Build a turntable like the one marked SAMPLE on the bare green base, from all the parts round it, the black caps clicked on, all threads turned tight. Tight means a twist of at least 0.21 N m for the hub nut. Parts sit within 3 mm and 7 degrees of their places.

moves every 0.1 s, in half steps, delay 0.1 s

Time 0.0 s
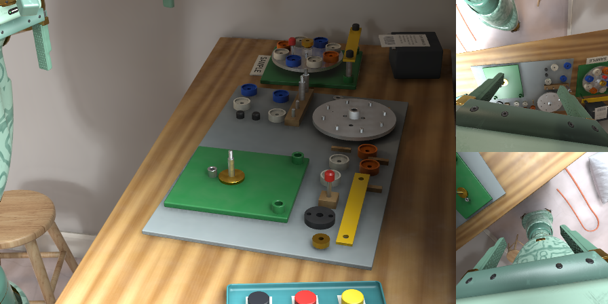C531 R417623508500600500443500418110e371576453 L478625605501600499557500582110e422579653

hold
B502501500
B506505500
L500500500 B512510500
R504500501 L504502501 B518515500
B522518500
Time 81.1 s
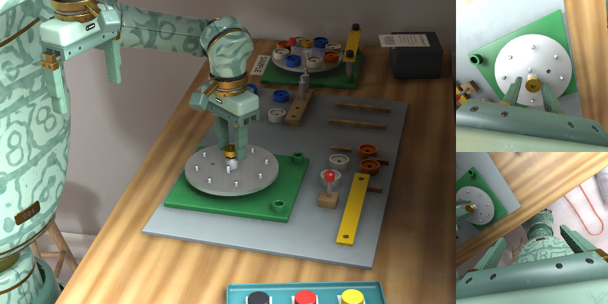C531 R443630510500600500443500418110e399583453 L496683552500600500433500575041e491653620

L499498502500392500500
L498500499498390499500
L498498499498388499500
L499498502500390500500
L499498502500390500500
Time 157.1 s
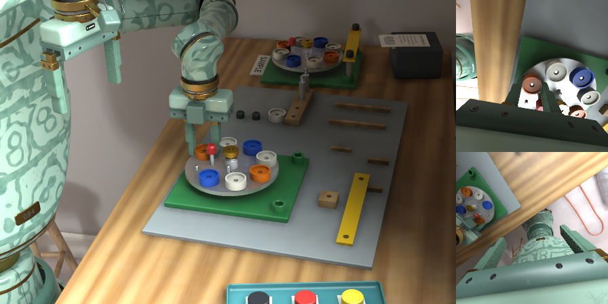C531 R443630510500600500443500418110e399583453 L483689562500600500597500475035e488639634

L500500500500500500510
L498500499500500500509
hold
hold
L500494500
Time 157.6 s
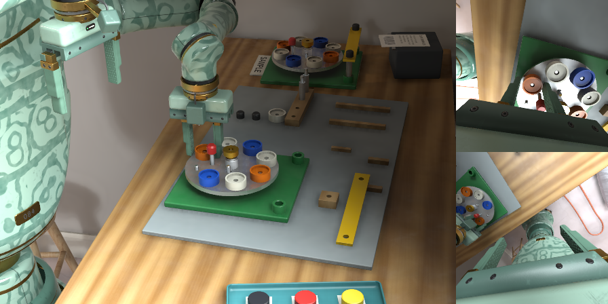C531 R443630510500600500443500418110e399583453 L483689562500600499597500475044e488639634

L500472500
L501450502500498500500
L507440512500492500500
L514446523500482500505
L526466539500472500500
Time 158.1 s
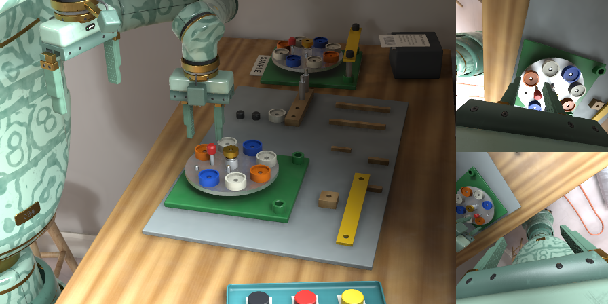C531 R443630510500600500443500418110e399583453 L484678563500600499598500479044e488635635

L535488550502466501500
L538502555502464501500
L538506555500464500500
L538510555500464500500
L540512556500464500500
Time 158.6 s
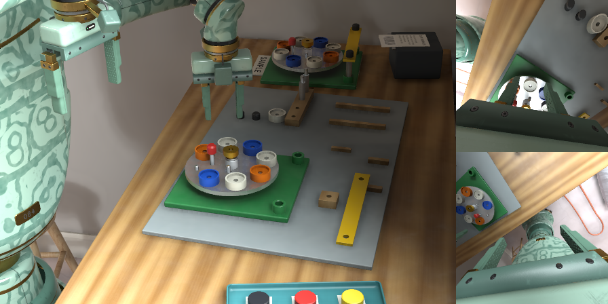C531 R443630510500600500443500418110e399583453 L494676577500600499599501512049e480631647

L540514556500464500500
L538514555501462498500
L536516553501462498500
L538518553500464500500
L538518553500464500500
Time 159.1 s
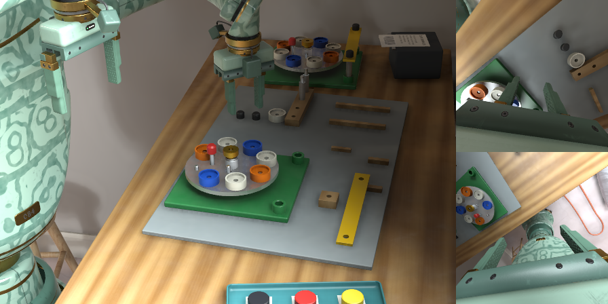C531 R443630510500600500443500418110e399583453 L505681592500600499589501546049e470629656

L538516553502464499500
L536516553502464499500
L534518552500464500500
L534518548500464500500
L531516543501464498500
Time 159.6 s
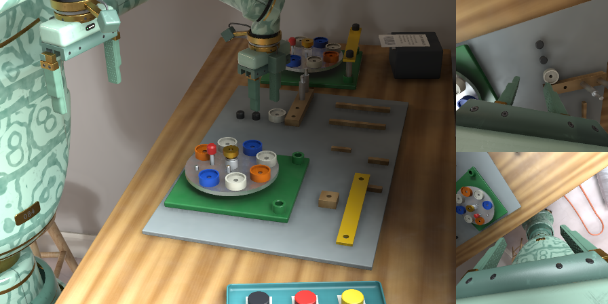C531 R443630510500600500443500418110e399583453 L515686607499600500568501573049e465627660

L525516535501462498500
L519514529501462498500
L515514521500464500500
L509514513500466500500
L503508505500480500500
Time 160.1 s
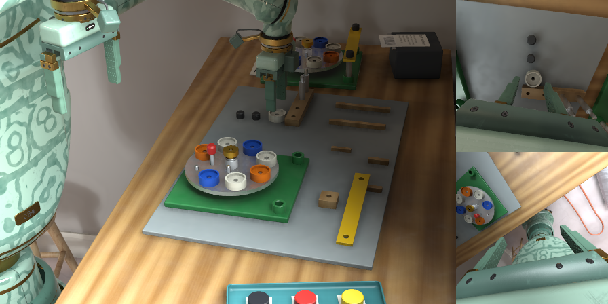C531 R443630510500600500443500418110e399583453 L521691615500600500539500592049e464627660

hold
hold
L500512500501500498500
L500526500
L498528499
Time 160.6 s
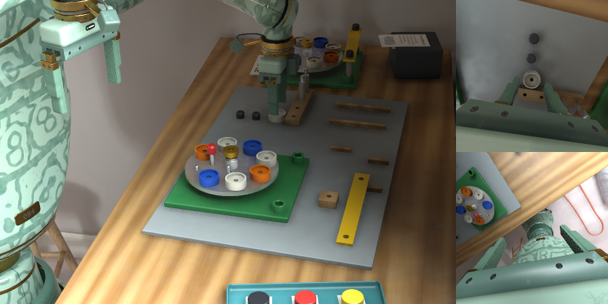C531 R443630510500600500443500418110e399583453 L521693616500600500533500594049e464627660

L498522499
L498514499
L500508500
L500504500
hold
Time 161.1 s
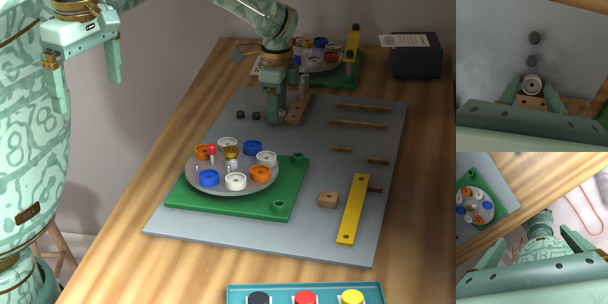C531 R443630510500600500443500418110e399583453 L521698616500600500533500594049e465628660

hold
L498498499500500500479
hold
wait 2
L500496500
L500478500
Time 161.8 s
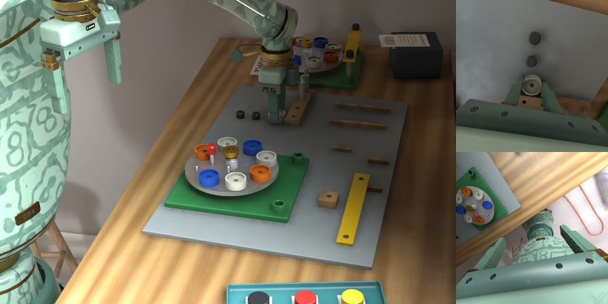C531 R443630510500600500443500418110e399583453 L521698616500600500533500594037e465628660

L498458499
L494444494500506500500
L488440484500516500500
L477454466500526500500
L469470451500532500500
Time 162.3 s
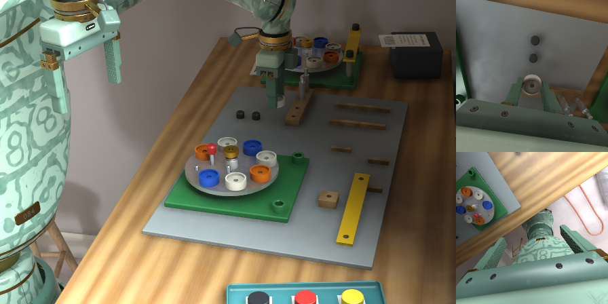C531 R443630510500600500443500418110e399583453 L520687614501600500539500592037e464626661

L465478443499536502500
L463480443499538502500
L461480442500536500500
L463480443500536500500
L463482443499536502500
